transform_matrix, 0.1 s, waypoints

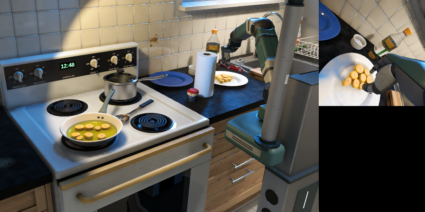R 709 -331 108, -4 -11 -99, 95 -32 -1, 23, tips 15 20 125, 15 73 125, 7 43 74. Base. Camera -722 1067 725, 76 -49 -42, -53 -85 4
matrix: 0.316 0.948 -0.044 0.709 0.941 -0.318 -0.112 -0.331 -0.120 -0.006 -0.993 0.108; gripper: 0.023; thumb: 0.015 0.020 0.125; index: 0.015 0.073 0.125; middle: 0.007 0.043 0.074
base: 0.000 0.000 0.000

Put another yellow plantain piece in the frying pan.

matrix: 0.315 0.948 -0.050 0.709 0.942 -0.319 -0.108 -0.331 -0.118 -0.013 -0.993 0.109; gripper: 0.022; middle: 0.007 0.043 0.075
base: 0.000 0.000 -0.001
